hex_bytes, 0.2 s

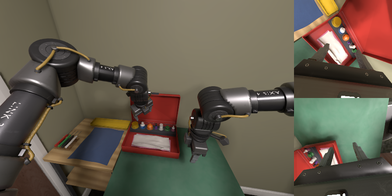R 200 439 329, 2 99 13, -15 14 -98, 60. L -21 373 531, 5 87 49, 80 -33 50, 84. Base. Camera 611, 0 45 89, 100 0 0

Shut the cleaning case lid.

94399173B72280D7FF73A9199DA74C78F8B5AA63CD800800800
